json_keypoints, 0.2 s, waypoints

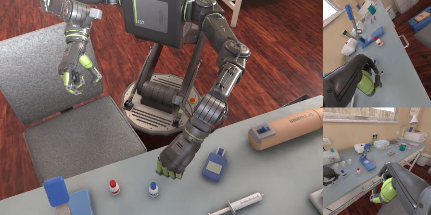R 636 70 184, 19 55 -81, 98 -17 11, 21, tips 17 22 106, 16 73 108, 6 44 74, -10 41 66, -22 40 59. L 699 352 25, 11 5 -99, -88 48 -7, 0, tips 18 -35 107, 19 -54 108, 7 -44 64, -10 -41 58, -22 -41 53. Camera 1031 474 720, -59 -27 -76, -41 91 -1
{"right": {"points": [613.1, 3.1, 281.1, 615.8, 73.2, 181.6, 656.3, 66.0, 186.3], "thumb": [16.7, 21.7, 106.2], "index": [16.5, 72.7, 108.1], "middle": [6.1, 43.5, 74.1], "ring": [-9.8, 40.7, 66.3], "little": [-21.8, 39.6, 59.1]}, "left": {"points": [685.9, 346.5, 144.0, 690.3, 357.1, 24.1, 707.9, 347.6, 25.6], "thumb": [17.8, -34.8, 106.5], "index": [19.1, -54.5, 108.0], "middle": [6.7, -44.5, 64.5], "ring": [-10.3, -41.5, 57.9], "little": [-21.5, -40.6, 52.6]}}

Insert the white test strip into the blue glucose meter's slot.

{"right": {"points": [611.8, 3.9, 281.8, 614.6, 74.0, 182.3, 655.2, 66.8, 187.0], "thumb": [16.5, 20.7, 105.9], "index": [16.3, 72.6, 108.0], "middle": [6.1, 43.5, 74.0], "ring": [-9.8, 40.7, 66.4], "little": [-21.4, 39.5, 58.4]}, "left": {"points": [670.8, 350.8, 151.6, 672.8, 361.9, 31.7, 692.0, 356.4, 33.2], "thumb": [18.4, -38.9, 104.8], "index": [19.1, -51.4, 106.4], "middle": [6.7, -44.5, 64.4], "ring": [-10.5, -41.7, 57.7], "little": [-21.1, -40.6, 52.7]}}
